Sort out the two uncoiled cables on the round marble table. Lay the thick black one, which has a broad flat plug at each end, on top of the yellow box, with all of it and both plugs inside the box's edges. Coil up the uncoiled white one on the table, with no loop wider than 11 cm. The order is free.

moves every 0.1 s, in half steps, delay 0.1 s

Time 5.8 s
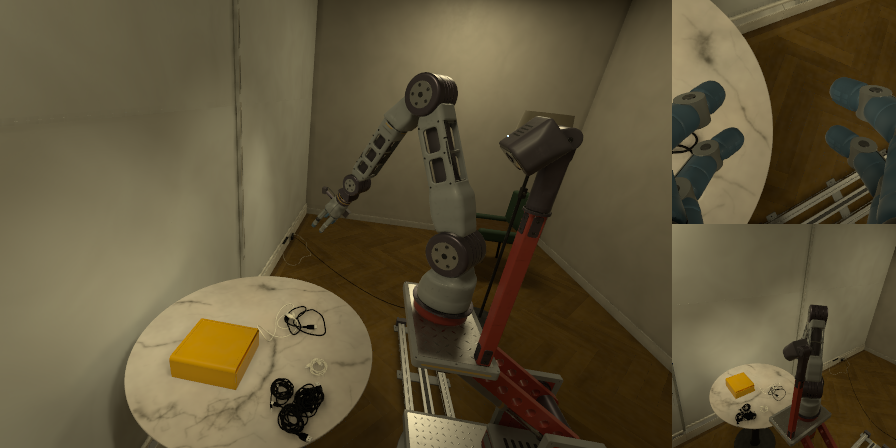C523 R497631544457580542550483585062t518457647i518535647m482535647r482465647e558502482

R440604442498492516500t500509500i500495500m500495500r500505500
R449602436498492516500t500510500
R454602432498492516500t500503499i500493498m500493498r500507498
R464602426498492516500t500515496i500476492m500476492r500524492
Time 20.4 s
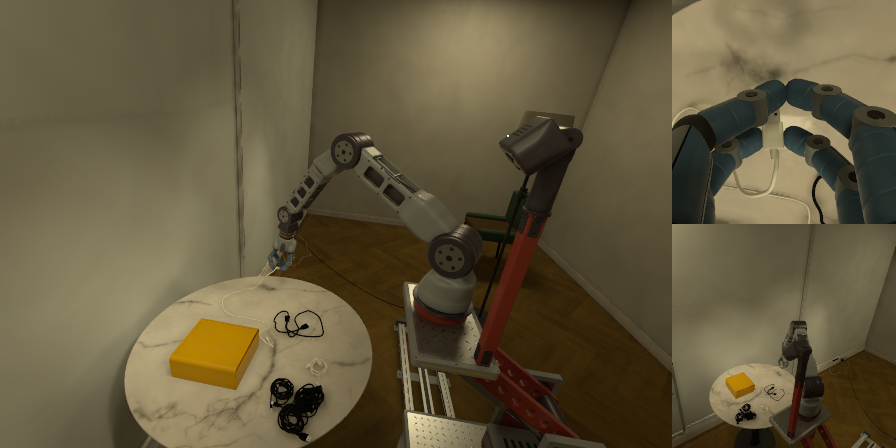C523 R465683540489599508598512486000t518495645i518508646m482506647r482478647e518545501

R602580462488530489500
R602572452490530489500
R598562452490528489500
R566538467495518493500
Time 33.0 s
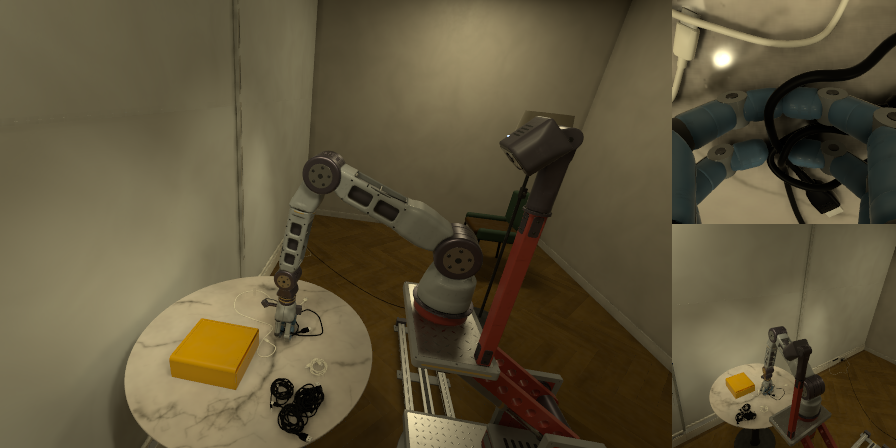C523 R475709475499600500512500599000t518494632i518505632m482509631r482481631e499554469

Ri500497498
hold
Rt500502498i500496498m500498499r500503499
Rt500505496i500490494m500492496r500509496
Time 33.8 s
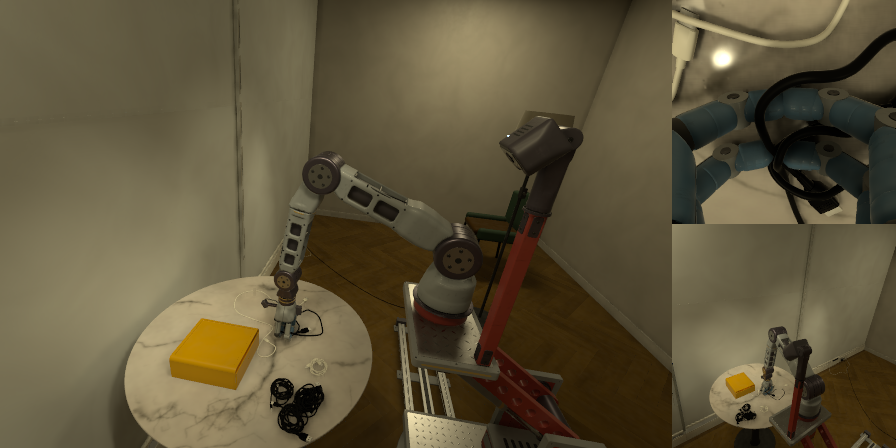C523 R475710475500600500512500599000t518495630i518505630m482506628r482485630e499554469

Rr500512493
hold
hold
R500494500
R502478500
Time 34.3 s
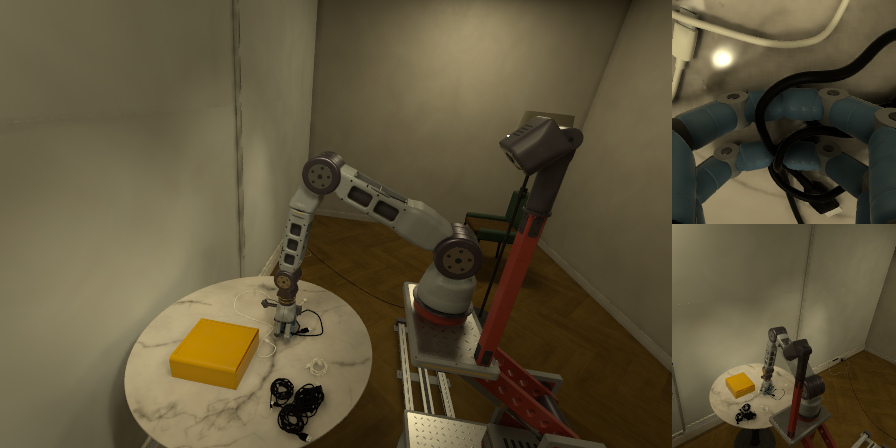C523 R475710475500600500512500599000t518495630i518505630m482505628r482485630e499554469

R502460500
R500446500500498500500
R500434500
R500420500
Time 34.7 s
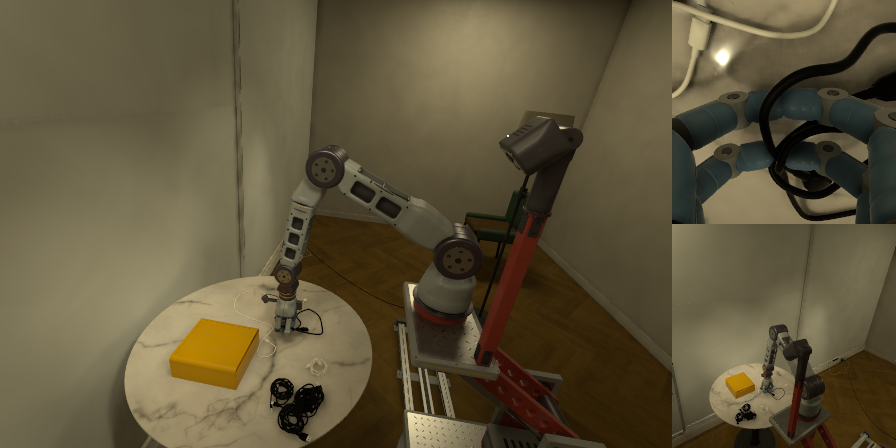C523 R475701475500600500511500599000t518495631i518505630m482505628r482486629e503545468

R502410500
R500406500
R500404500498500498500
R500404500
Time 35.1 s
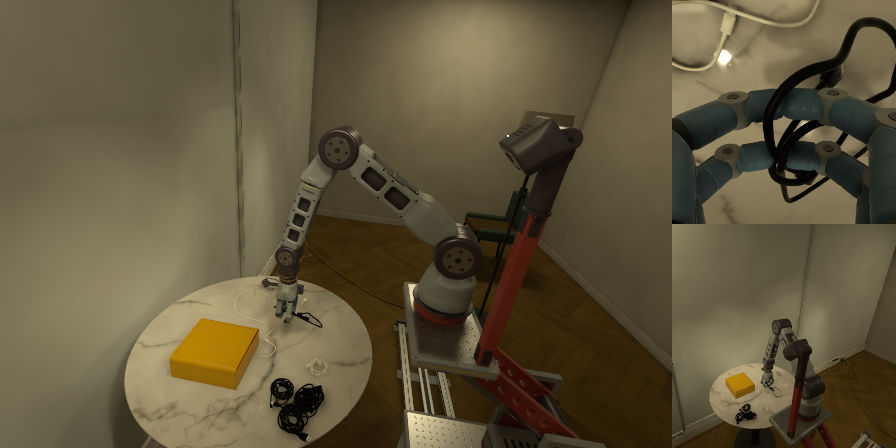C523 R475683475500600500511500599000t518495631i518505631m482505629r482486628e512530466

R500404500
R500406500
R500432500
R500468500
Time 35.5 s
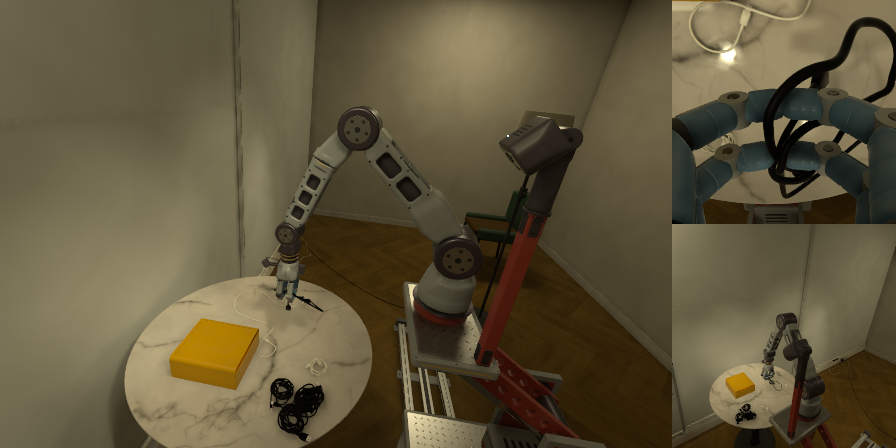C523 R475666475500600499511501599000t518495631i518505631m482505628r482486629e521520464

hold
R500500500
hold
hold
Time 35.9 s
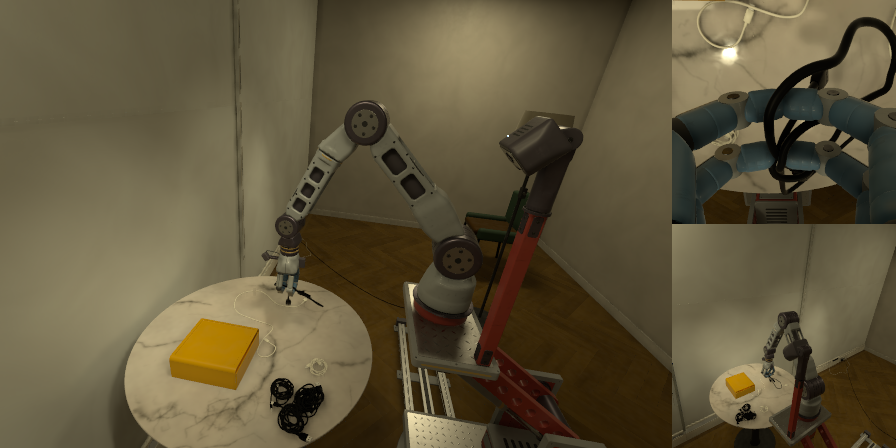C523 R475662475500600499511501599000t518495631i518505631m482505628r482486629e523517463

hold
R473476477500504500500
R444456457500506500500
R425448442500508500500
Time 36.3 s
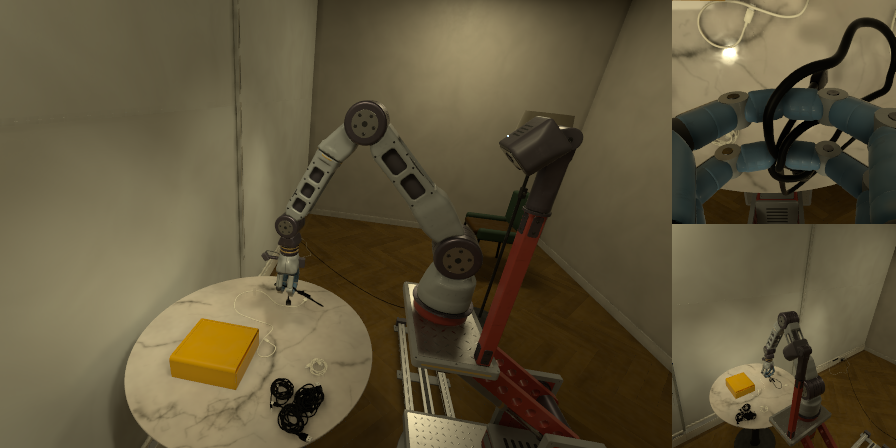C523 R472659473500600499513501599000t518495631i518505631m482505628r482486629e524516460

R425462442500508500500
R419476436500510500500
R414488435500510500500
R410496432500510500500
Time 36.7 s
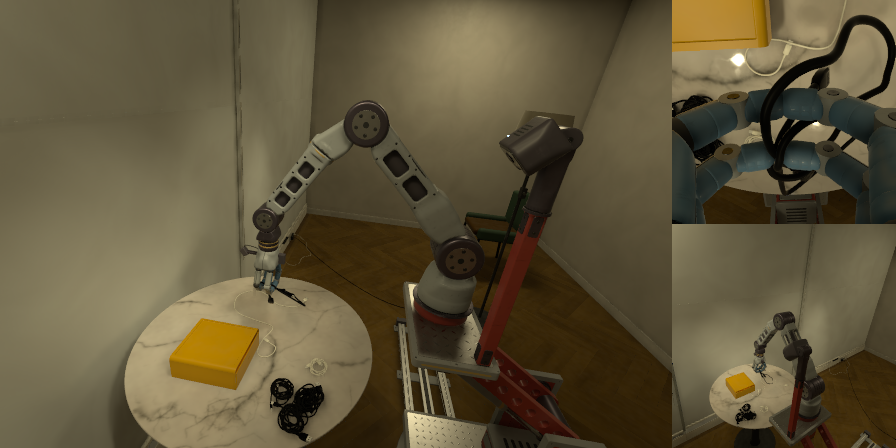C523 R456652460500600500519500598000t518495631i518505631m482505628r482486628e519520453

R410498432500508500500
R408500430500508500500
R410500430500510500500
R410500430498510500500
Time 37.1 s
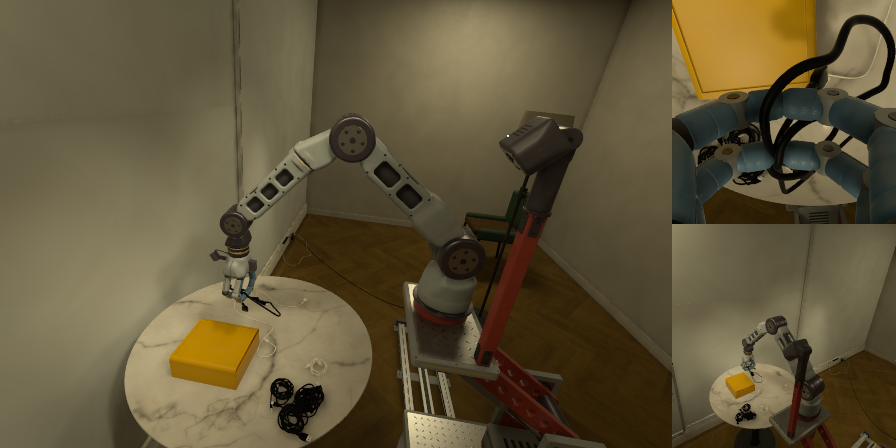C523 R437652446501600500525500597000t518495631i518505631m482505628r482486628e510530445

R410502434498510500500
R419510440500508502500
R430520447500508502500
R450534460
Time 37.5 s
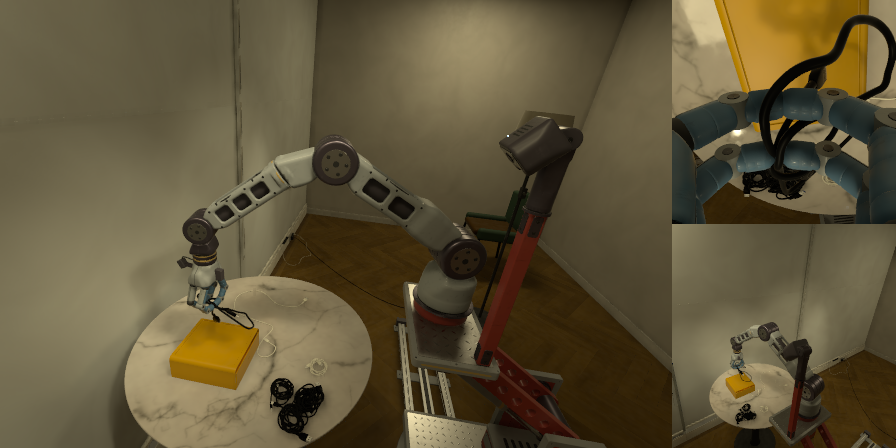C523 R420654433501600500532500595000t518495631i518505631m482505628r482486628e501544439

R466548474
R484560486
R491566493
R495570497
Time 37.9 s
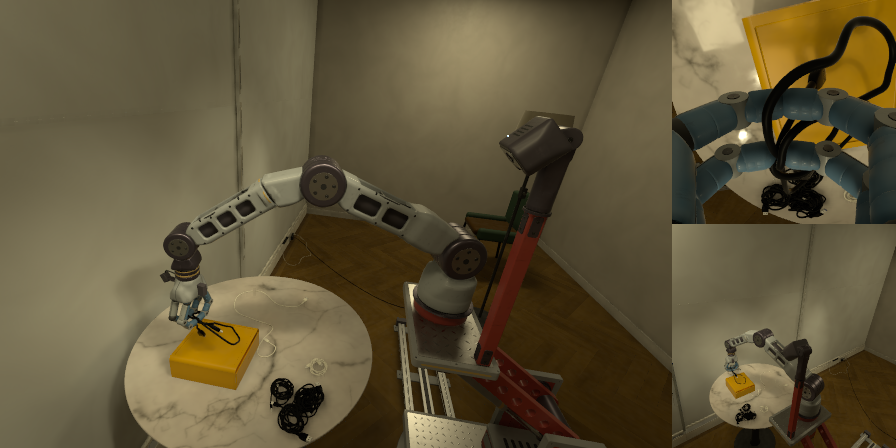C523 R414664428501600500533500594000t518495631i518505631m482505628r482486628e496555436

R497570496
R497566496
R497560496
R497552496
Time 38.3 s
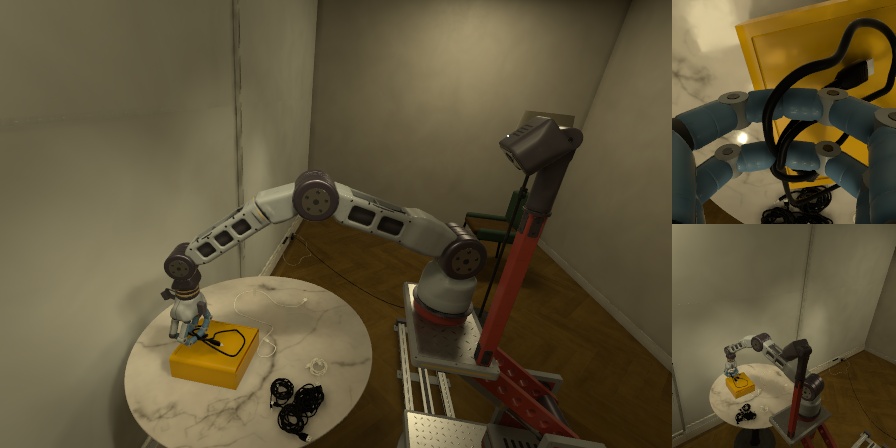C523 R414677428500600500533500594000t518495631i518505631m482505628r482486628e493564436

R499546496
R499540496
R500538498
R500524498
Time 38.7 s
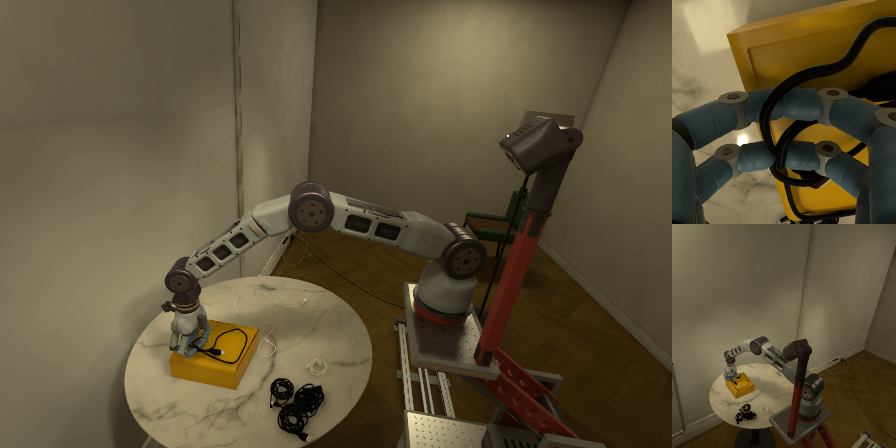C523 R414686427500600500533500594000t518495631i518505631m482505628r482486629e492569435

hold
hold
hold
R496502501
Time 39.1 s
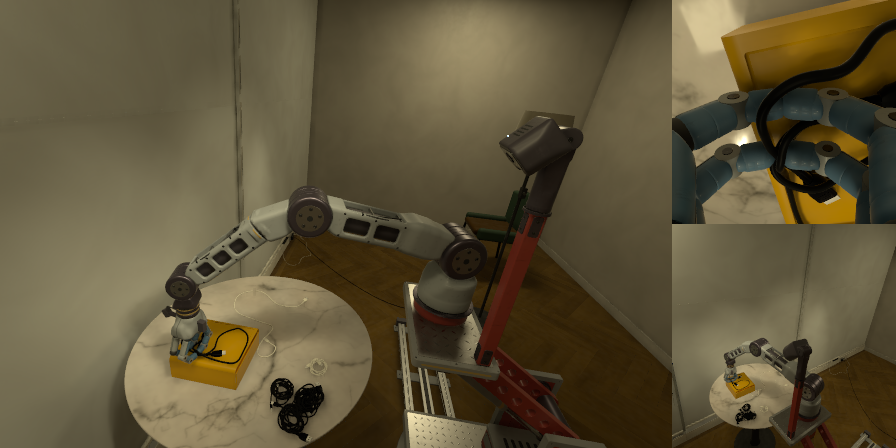C523 R414689427500600500533500594000t518495631i518505631m482505628r482486629e491571435

R494504501
hold
hold
hold
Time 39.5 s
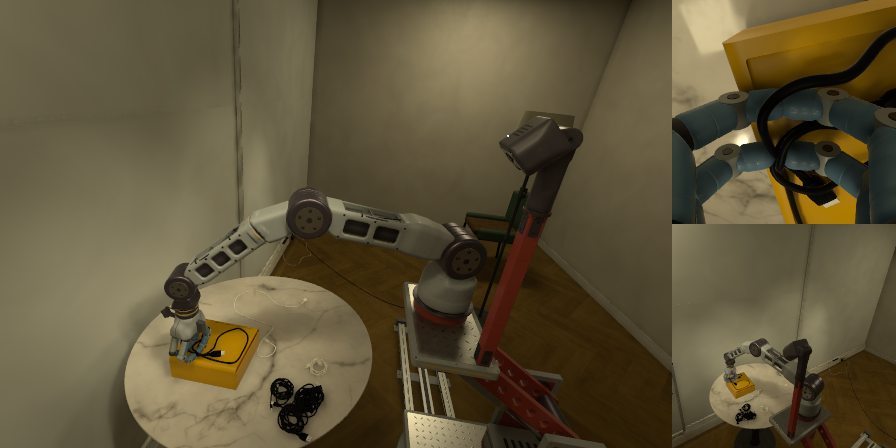C523 R413689427500600500533500594000t518495631i518505631m482505628r482486629e491572435

Ri500484490
Rt500503496i500491494m500496497r500506497
Rt500487502i500510502m500512504r500493503
Rt500477504i500526504m500527506r500481505
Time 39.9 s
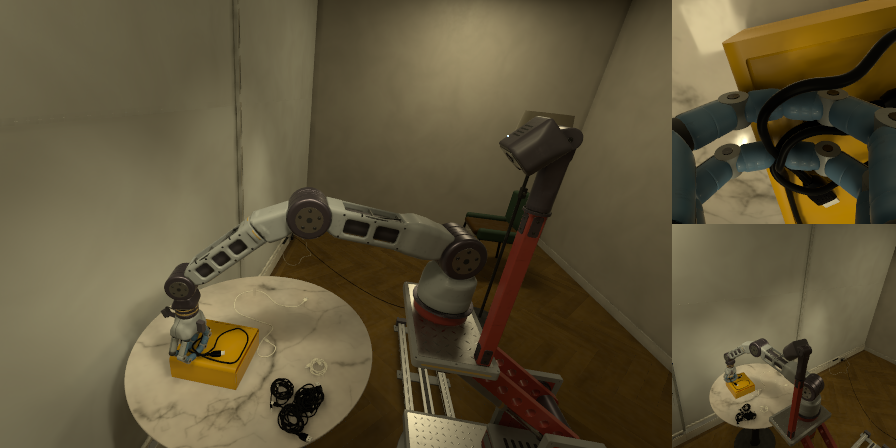C523 R413689427500600500533500594000t518495631i518505631m482505628r482486629e491572435

Rt500476504i500530504m500529506r500479505
Rt500481502
Rt500488501r500493501
Rt500495500m500503500
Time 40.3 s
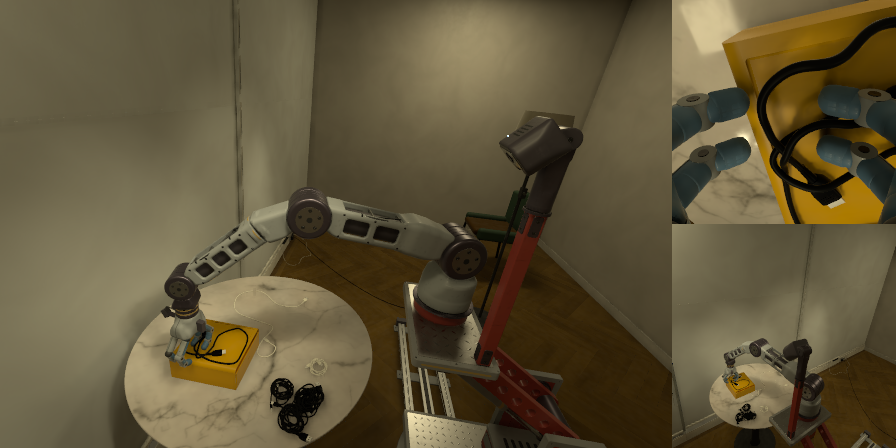C523 R413689427500600500533500594049t518468634i518533634m482534635r482466634e491572435

Rt500499500
hold
hold
R500484502500502500500
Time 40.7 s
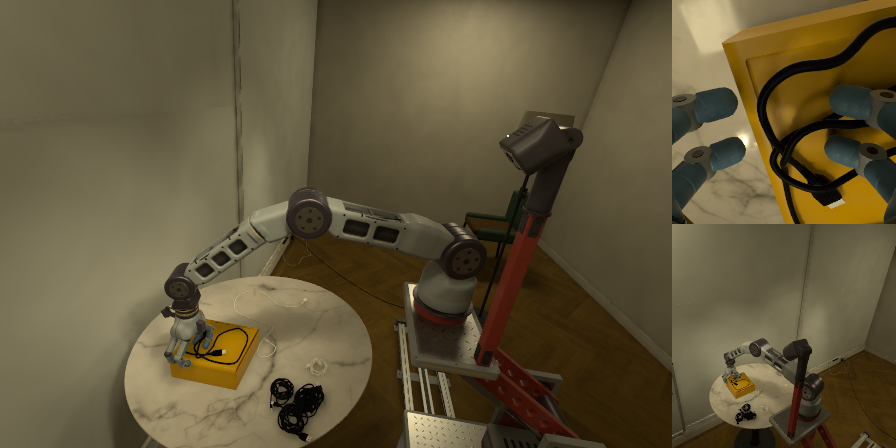C523 R413689427500600500533500594054t518465635i518535634m482535635r482465634e491572435

R500468502
R501454504
R503450506
R505438509
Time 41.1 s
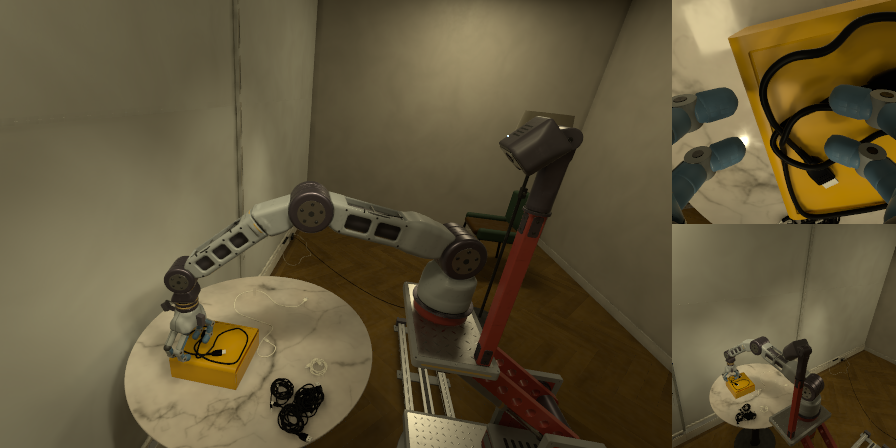C523 R413683427500600500534500594054t518465634i518535634m482535635r482465634e492568435

R510432511
R514428514
R514430514
R509454509
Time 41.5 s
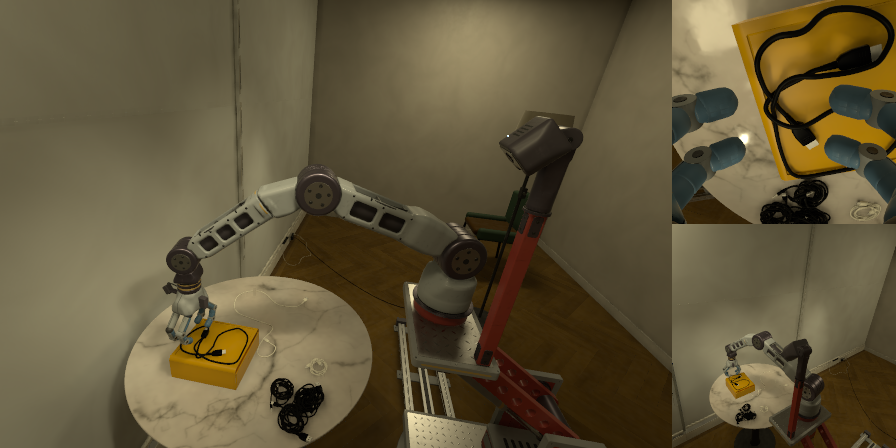C523 R415669430500600500534500594054t518465634i518535634m482535635r482465634e495557437

R502482502
hold
hold
R500500500
Rt500498502i500502502m500502502r500498502
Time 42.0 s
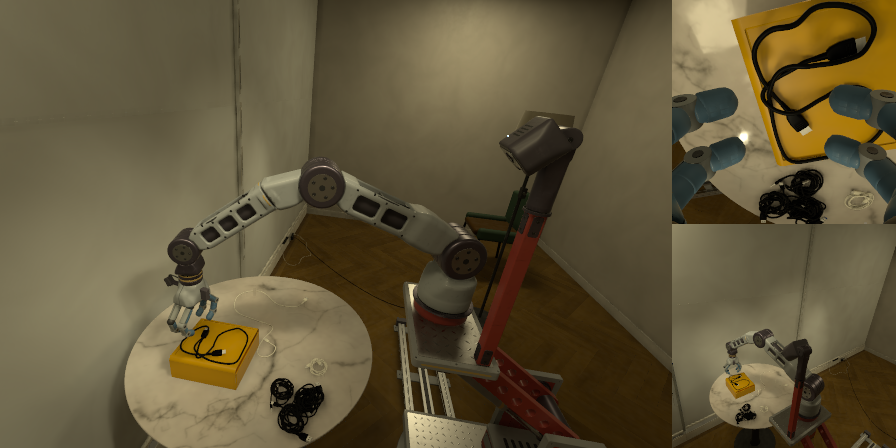C523 R415665430500600500534500594054t518465635i518535634m482535635r482465634e497552438

Rt500490508i500510508m500510508r500489508
Rt500476512i500524512m500524512r500476512
Rt500470510i500533510m500533510r500467510
Rt500475504i500528504m500528504r500472504
Rt500484500
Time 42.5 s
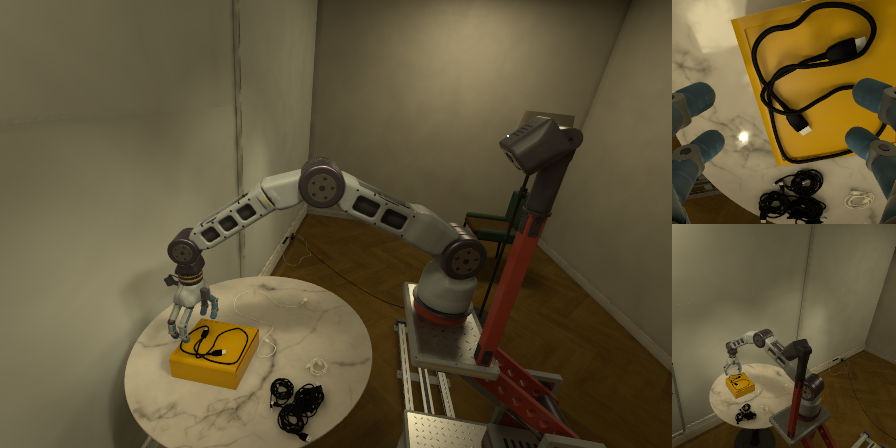C523 R416665430500600500534500594111t518437647i518564647m482565647r482436647e497552438

Rt500492499
Ri500501500r500499500
hold
hold
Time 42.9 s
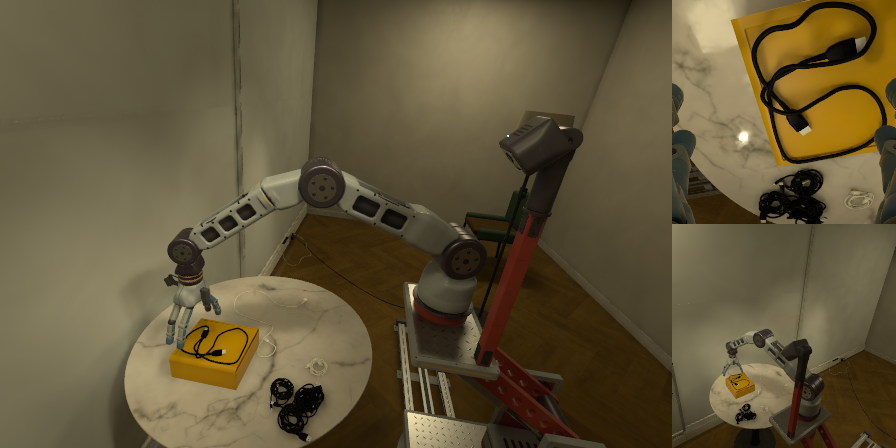C523 R416665430500600500534500594126t518426646i518574646m482574646r482426646e497552438

R527502535503462504500t500507500i500495500m500496500r500504500
R554504569503420508500t500510500i500492500m500493500r500508500
R568504588503398510500t500512500i500490500m500490500r500510500
R564508584505398507500t500510500i500490500m500490500r500510500
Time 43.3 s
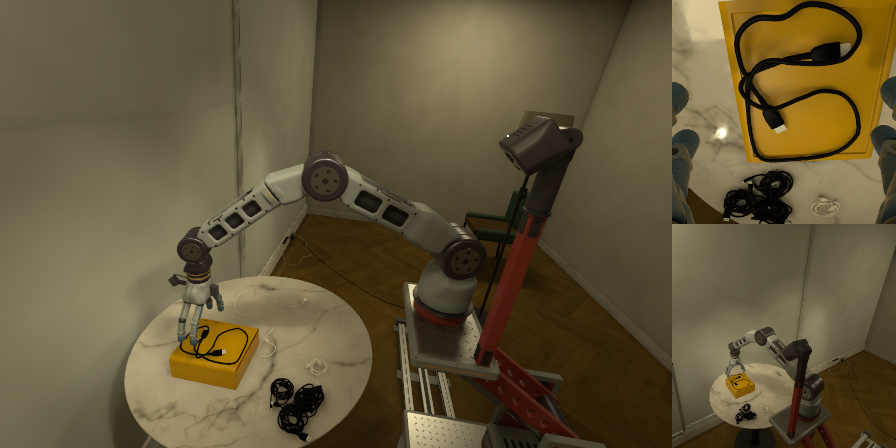C523 R422665439497600500500500600118t518434647i518568646m482569647r482432647e501543443

R564508582507398509500t500507500i500489500m500489500r500510500
R561508580509398509500t500505500i500489500m500489500r500511500
R561510576512398511500t500504500i500489500m500489500r500511500
R559512575515398510500t500505500i500489500m500489500r500512500
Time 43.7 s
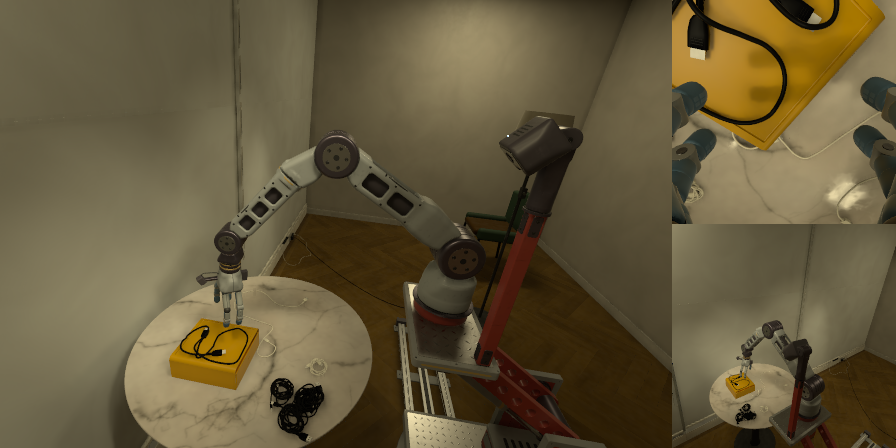C523 R433666454491600501441494581097t518443647i518556646m482557647r482443647e506535450

R556512573519398509500t500506500i500488500m500489500r500512500
R554512569521398507500t500507500i500488500m500488500r500512500
R554514567523398507500t500508500i500488500m500488500r500511500
R551514566525398507500t500509500i500495500m500489500r500510500
